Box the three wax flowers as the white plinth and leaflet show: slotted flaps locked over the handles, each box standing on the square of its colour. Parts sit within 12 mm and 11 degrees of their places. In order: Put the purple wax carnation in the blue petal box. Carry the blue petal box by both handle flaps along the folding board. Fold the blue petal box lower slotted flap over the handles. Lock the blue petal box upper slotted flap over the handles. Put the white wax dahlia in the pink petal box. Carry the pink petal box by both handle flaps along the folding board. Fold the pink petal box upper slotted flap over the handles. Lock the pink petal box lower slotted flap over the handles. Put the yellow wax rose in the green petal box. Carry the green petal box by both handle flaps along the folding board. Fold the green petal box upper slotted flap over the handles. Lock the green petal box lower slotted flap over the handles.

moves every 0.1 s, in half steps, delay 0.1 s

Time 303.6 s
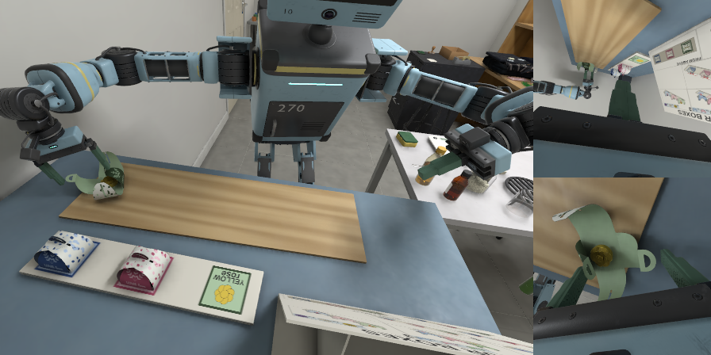C540 R383620384525596510411527464110e394567452 L588580352418557490512499401000e666568424

R530492512
R528484511497500505500
R522486510494500515500
R521492507492500525500e497516545 Le498500500
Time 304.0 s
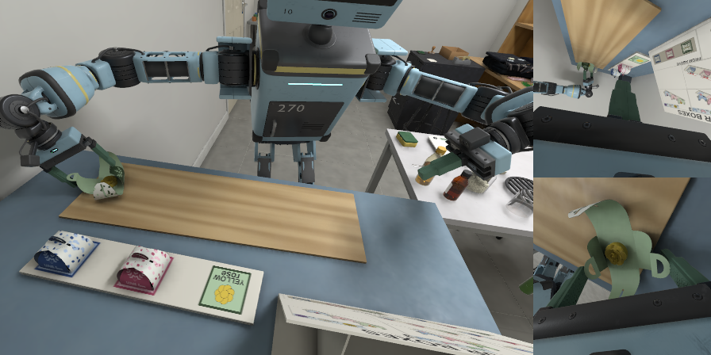C540 R389619386537592515415540466110e394567450 L588580352418557490512499401000e666568424

R523494508488500532500
R523494506485500535500
R520496509487500536500
R515514506489500528500
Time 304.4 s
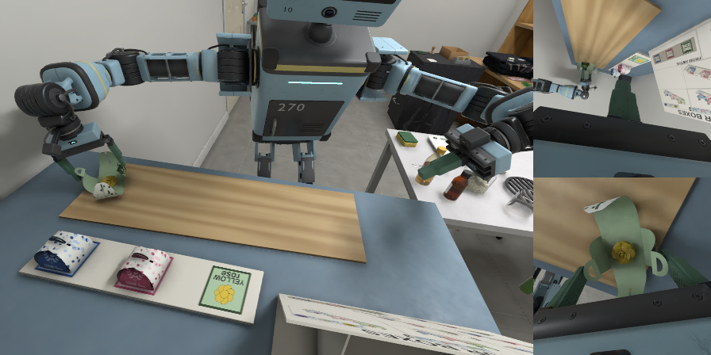C540 R393618388516598507408518464110e394570461 L588580352418557490512500401000e666568424

R510538502491498520500
R498546500495498511500
R490538498499500504460
R492522498500500500460
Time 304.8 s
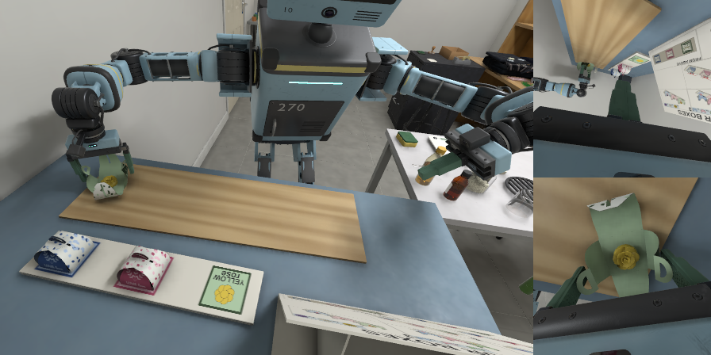C540 R395624388500600500407500463110e394571466 L588580352418557490512500401000e666568424

R498506500500500500460
R500500500
hold
hold
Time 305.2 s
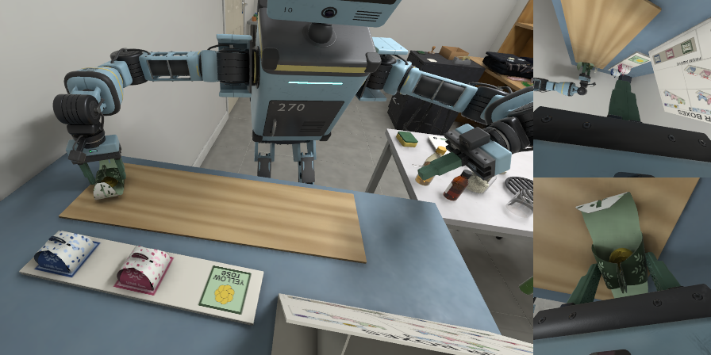C540 R394626388499600500407499463068e394571466 L588580352418557490512499401000e666568424

hold
hold
R500470500 L484504498
R500436500e500504498 L466508498
R502408499e499500487 L451512498
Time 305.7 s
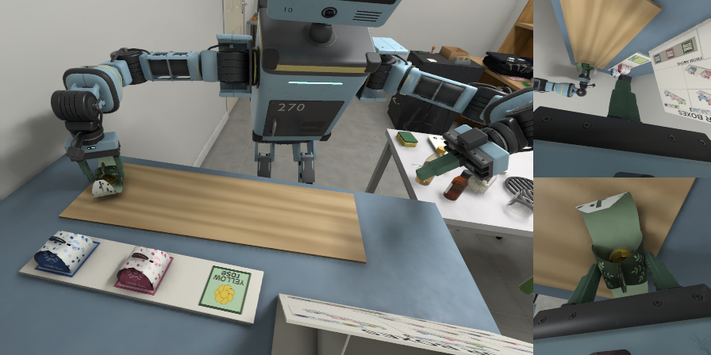C540 R394622388499600500407499463067e394571466 L586580352418557490512499401000e666568424

R512398493500498498500e498490475 L443514496501500502500
R543416478502490499500e498482460 L435514494500500506500
R574442461502482500500e499478446 L431516495498500508500
R595470451502472500500 L429518495498500508500
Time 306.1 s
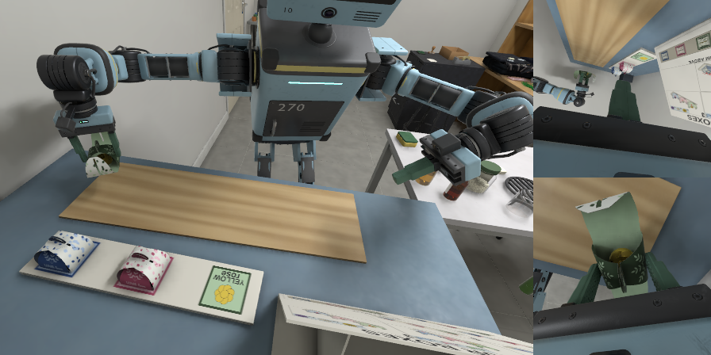C540 R400603385500600500409500458067e394569461 L573583351417555490512500401000e661569419

R601486449500464500500 L429516495500500508500e471510476
R604494447500456500500 L429516495500500510500e469510476
R604494447499450498500 L429514495500498510500
R604496447499446498500 L429516495500498510500
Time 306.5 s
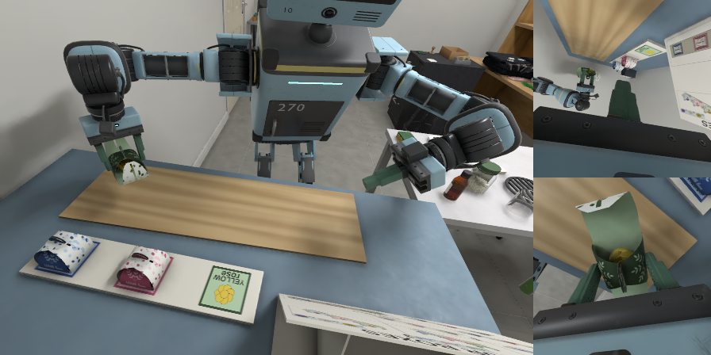C540 R422600374499600500425500434067e395564447 L558587349414549490512500401000e655572413

R604496447500444498500 L429514495499500512500
R606494448500442500500 L429516495497500512500
R604494447498442500500e540468415 L429516497498500510500e460518480
R604494447499444498500e545466417 L431516497500500510500e458514479
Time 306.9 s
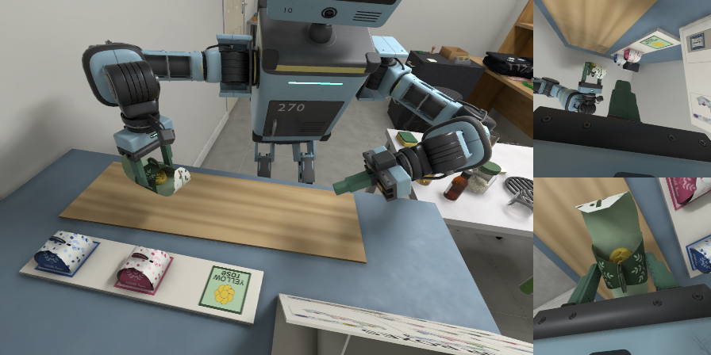C540 R445599364499600500459500409067e401558429 L542590348410542489512500401000e646578408

R602492447500448498500 L429514495500500510500
R604494447500452500500 L429516495500498508500
R604496447500458500500 L431516495499498506500
R601494449498466500500 L439516497499500504500
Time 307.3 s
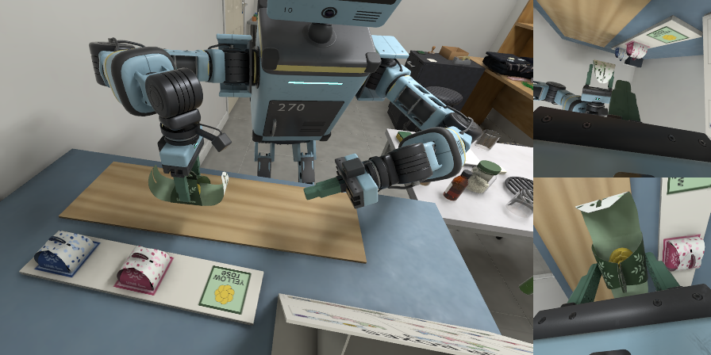C540 R468598353500600501496501400067e413552410 L527594346407536488512500401000e636581403

R596494452498474500500e572484435 L447514497
R580496460498486500500e567484447 L458510496500500502500
R559496469500494500500 L467506498
R533498483 L482504500
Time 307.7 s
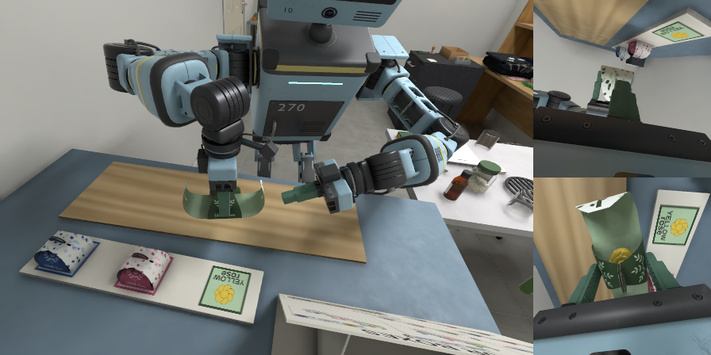C540 R487597344500600500512500401067e429549396 L516596345407534489512500401000e627584400

hold
hold
hold
hold
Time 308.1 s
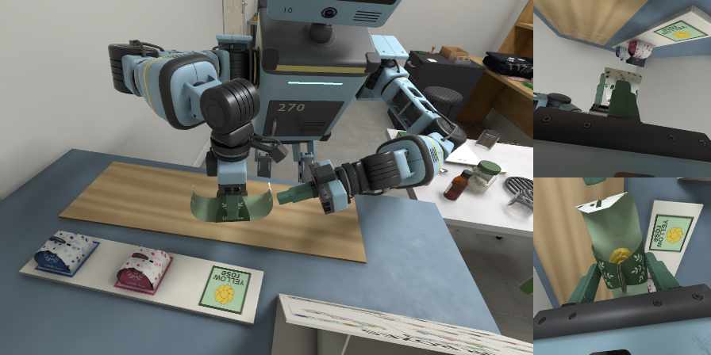C540 R490597342500600500512500401067e432548394 L515597346407534489512500401000e625584400

hold
L486504497
L472506495
L468496496e473488491
L472484497
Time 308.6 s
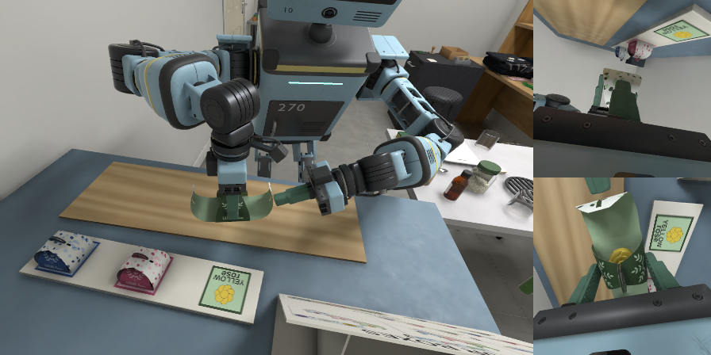C540 R490597342500600500512500401067e432548394 L512597345407534489512500401000e622585399

L472480497
L470488497
L468490496
L470492497
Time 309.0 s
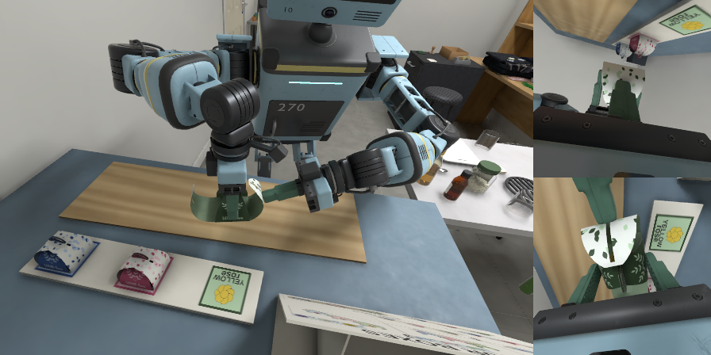C540 R490597342500600500512500401067e432548394 L506594344407534489512500401000e617582397

L474496498
L478502499
L482504500
L488504499
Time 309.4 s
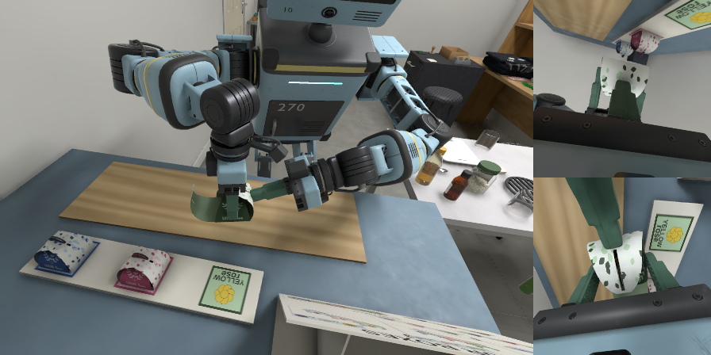C540 R490597342500600500512500401067e432548394 L500593343407534489512500401000e611581396

L494502499
L500500500
L512498501
R500500500500506500500 L526496502
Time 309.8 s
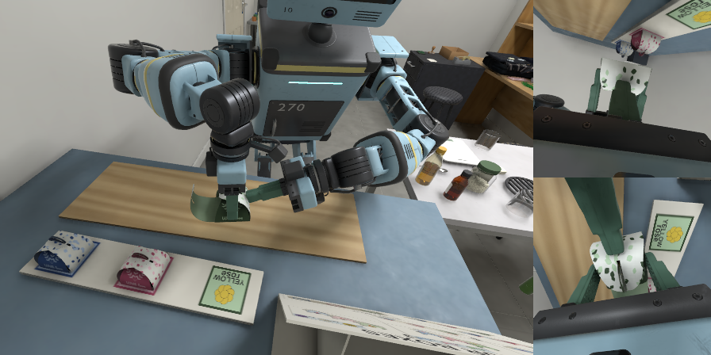C540 R490597342500600500512500401067e432548394 L498594343407534489512500401000e610581396

R500500500498534500500 L540500504e540498504
R500500500498568500500 L548506506e546500505
R500498500500592500500 L550514504
R500500500500604500500 L549522504
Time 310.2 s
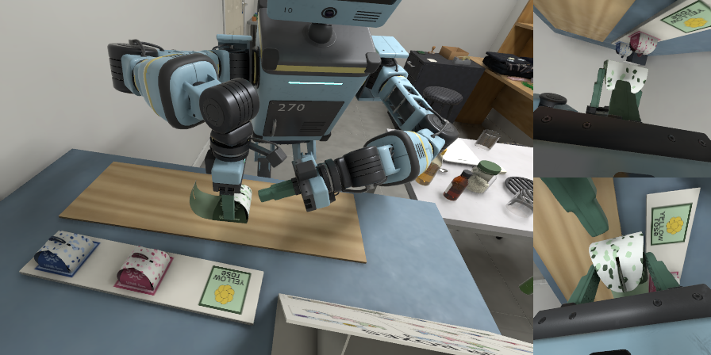C540 R490597342500600500486500401067e432548394 L506594344407534488512500401000e617581397

R500500500500610500500e501488502 L540522504
R500500500500610500500 L528518503
R500500500500610500500 L514508501
R500500500500612500500 L504502501
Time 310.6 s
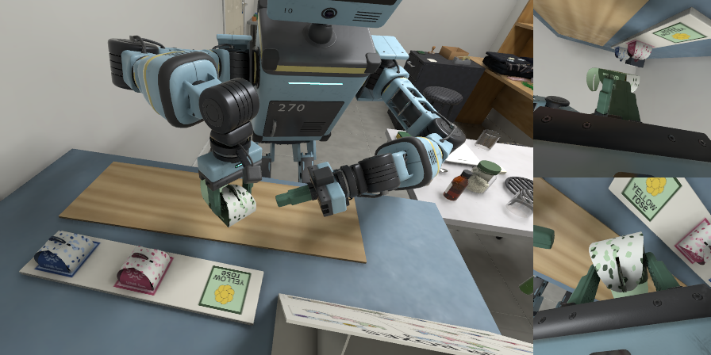C540 R490596342500600500420500440067e432546394 L515598345407534488512500401000e625585400

R498500500500612500500e501488502
R500500500500612502500
R500500500500612502500
R500500500500610500500
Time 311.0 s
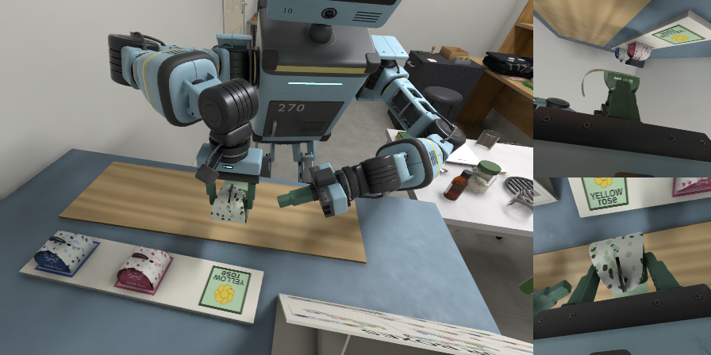C540 R490597342500600500402500519067e433544395 L515599345407534489512500401000e625585400

R500500500498610500500e501484504 L498500500
R500500500500610500500 L496500499
R500498500500604500500 L492500500
R500500500500590500500 L488502499
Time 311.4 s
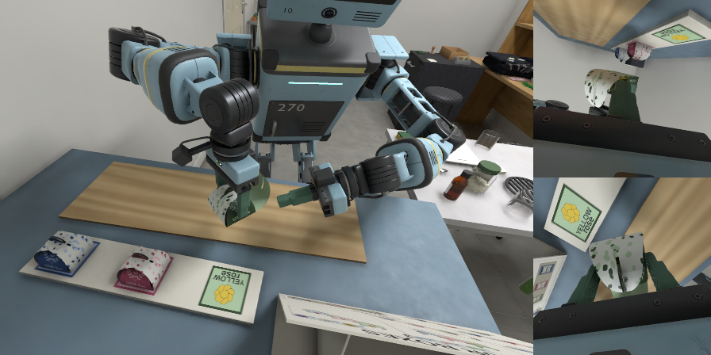C540 R490597342500600500447500585067e433542395 L515598345407534489512500401000e625585400

R500500500500554500500 L484498498
L480492497
R500500500500502500500 L478486499
L476482498
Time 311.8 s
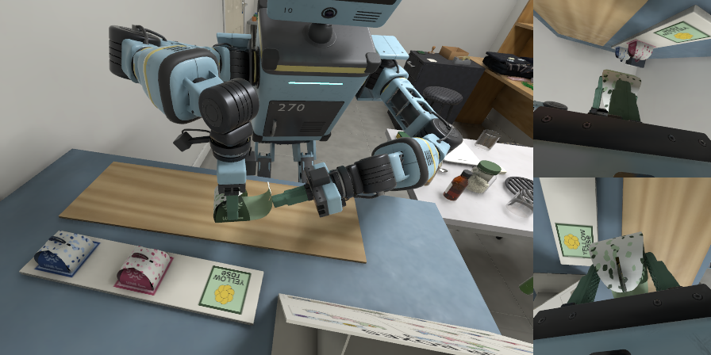C540 R490597342500600500487500599067e433541395 L511598345407534489512500401000e622585399

L472482497
L470484497
L469490499e475484492
R500498500500502500500 L470494497
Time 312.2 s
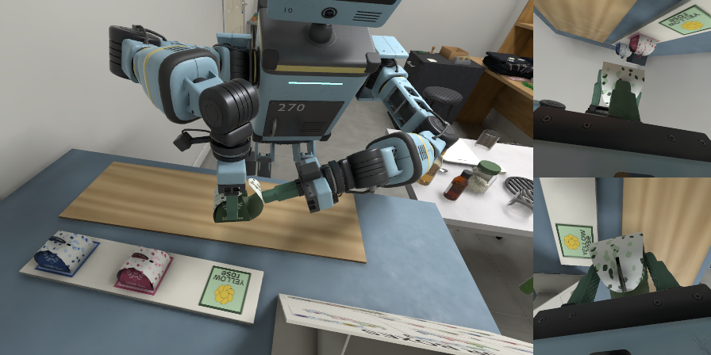C540 R490597342500600500487500599067e433541395 L506594344407534489512500401000e617582397

R500498500 L472498497
R500500500500500500500 L478500499
L484502498
L488504497
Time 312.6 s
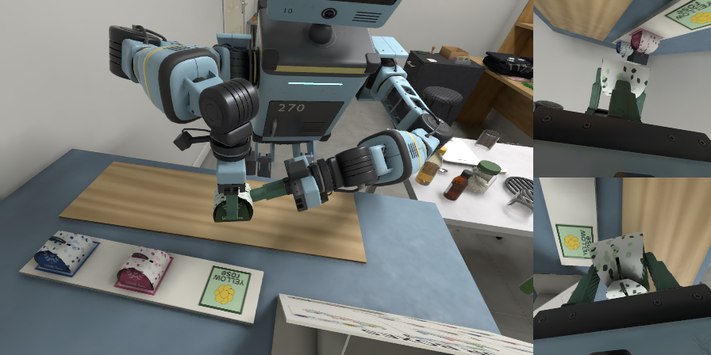C540 R490597342500600500488500599067e433541395 L500593343407534489512500401000e611581396

hold
hold
L500500500
hold
hold
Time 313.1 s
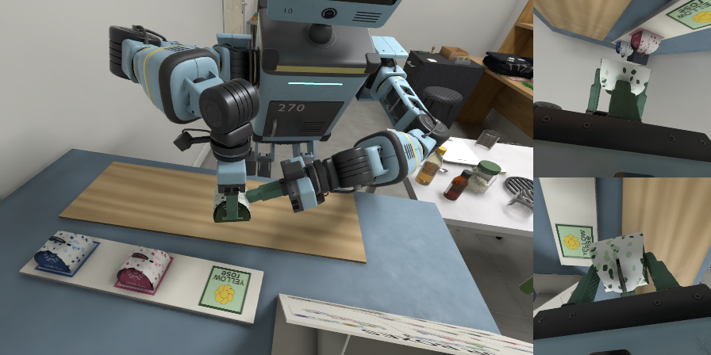C540 R490597342500600500488500599067e433541395 L498594343407534488512500401000e610581396

L534494504
R500500494 L570490509
R499502469 L584488509e579496513
R498508440500504500500 L574490508e566494514
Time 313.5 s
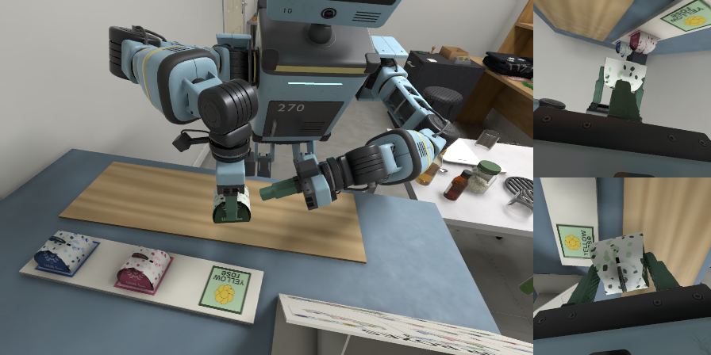C540 R489597341500600500488500599067e433541395 L508593344407534488512500401000e617581397

R495512412500518500500 L542494504
R493518397500532502500 L514500501
R491538403498538501500
R494560418498536501500
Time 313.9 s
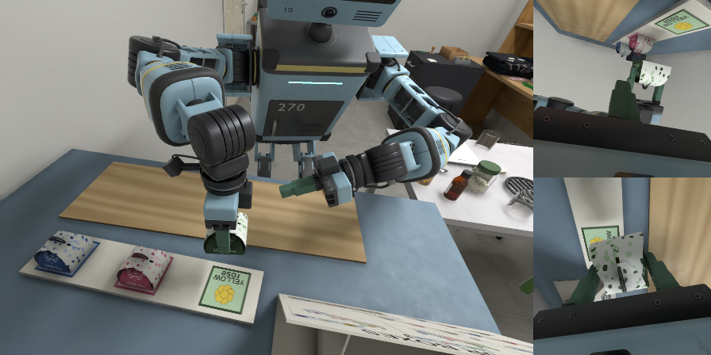C540 R489600322500600501504499600067e445544388 L515592345407534488512500401000e626580399

R496568450498522501500
R499564479
R499540496498502500500
hold
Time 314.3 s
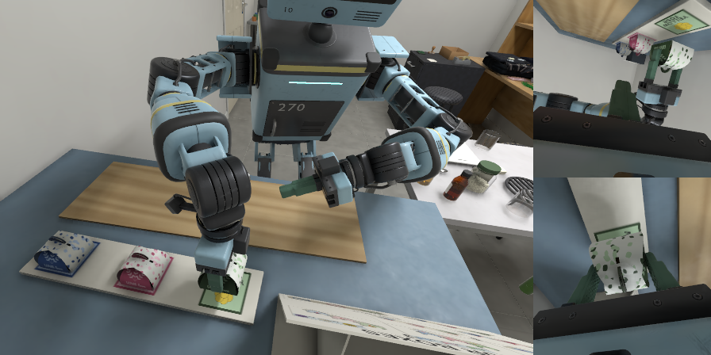C540 R488614313500600500517500599067e455552383 L515591345407534489512500401000e626580399

R500500500
hold
R500502500
R502516499
R505530497
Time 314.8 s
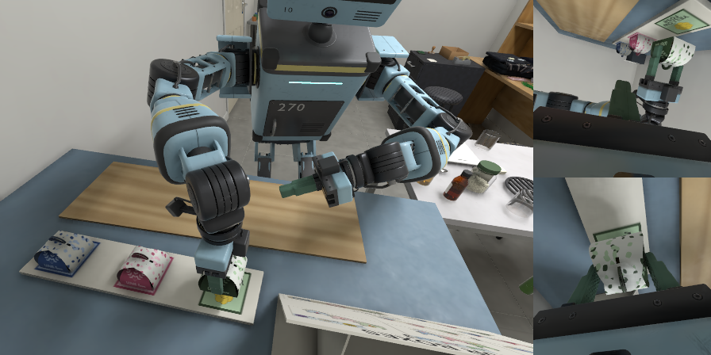C540 R488614313500600500517500599067e454553382 L515591345407534489512500401000e626580399

R505540497
R505542497
R502534499498500500500
R502524500
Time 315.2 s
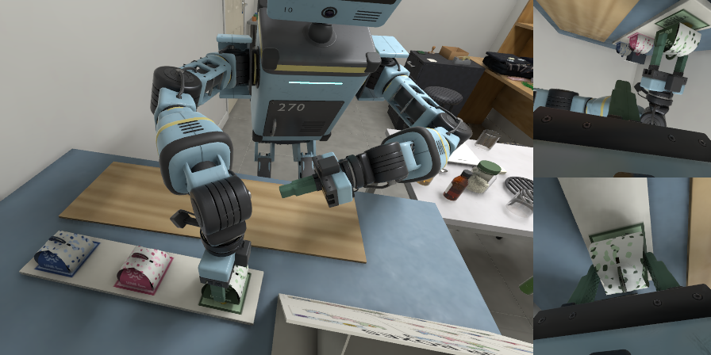C540 R489622313500600500517500598067e456557382 L515591345407534489512500401000e626580399

R500514500
R500508500500500500519
hold
hold
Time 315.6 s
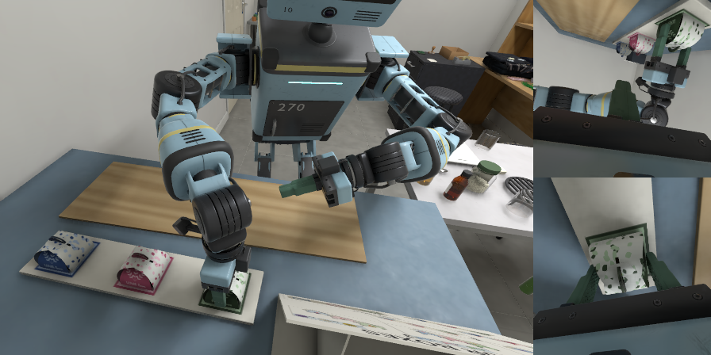C540 R489626313500600500517500598077e456559382 L515591345407534489512500401000e626580399

hold
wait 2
R500472500 L500500500500500500540
R500442500500500500524 L500500500500500500540
R499416504 L500500500500500500540
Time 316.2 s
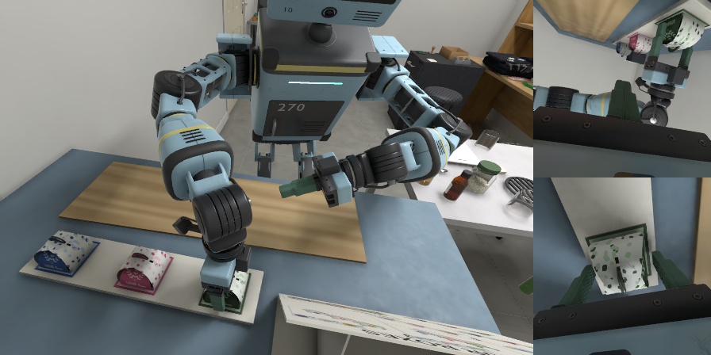C540 R489624313500600500517500598086e455558382 L515592345407534489512500401006e626580399

R498408516e489446512 L500500500500500500540e500502500
R496412540 L500500500500500500540
R492426566 L500500502500500500540
R490442582 L500498502500500500540
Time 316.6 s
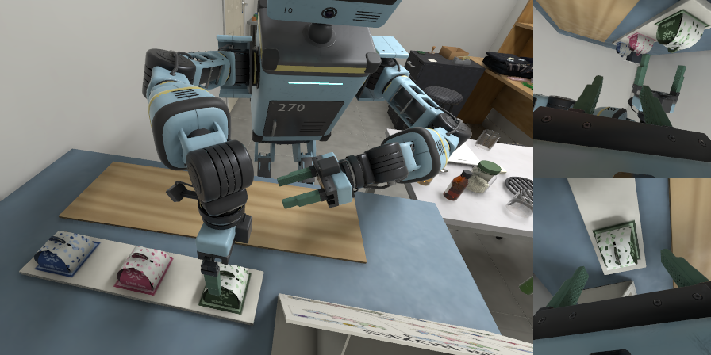C540 R489605317500600499517501599110e451547385 L515592345407534489512500401063e626581399

R491456586 L500500500500500500532
R492468574
R495476554
R497488530
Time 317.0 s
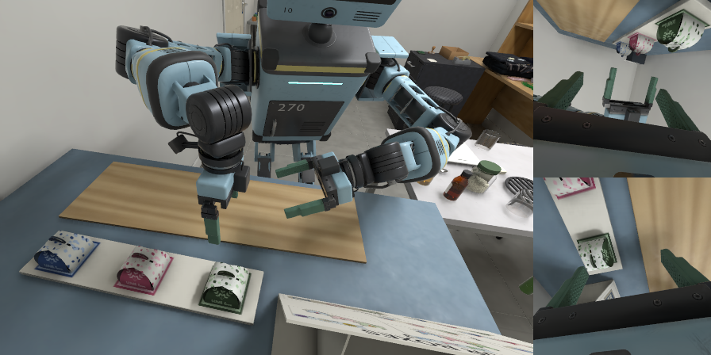C540 R487595334500600499517501599110e437540393 L515591345407534489512500401110e626581399

hold
hold
hold
hold
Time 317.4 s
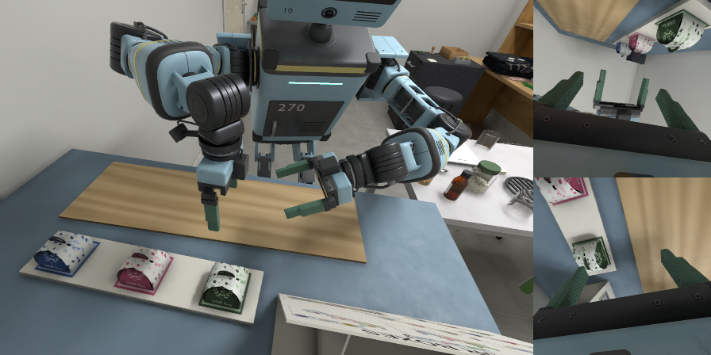C540 R486593337500600499517501599110e434540395 L515592345407534489512500401110e626581399

hold
hold
hold
hold
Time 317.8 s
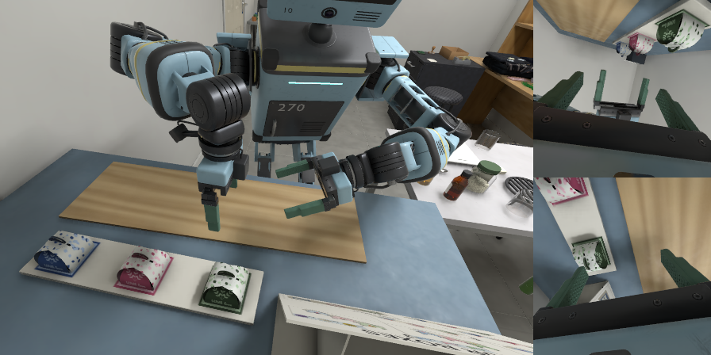C540 R486593337500600500517500599110e434540395 L515591345407534489512500401110e626581399

hold
hold
hold
hold
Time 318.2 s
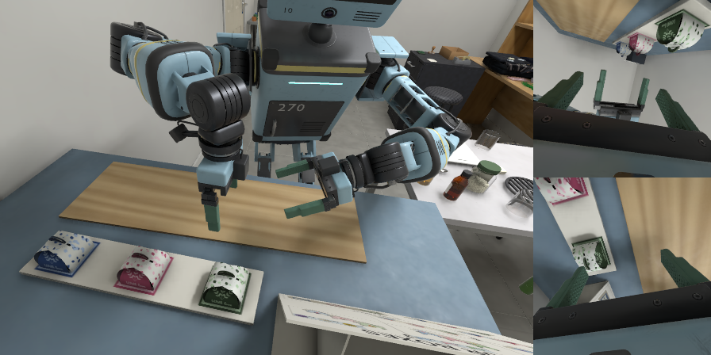C540 R486593337500600500517500599110e434540395 L515591345407534489512500401110e626581399

done
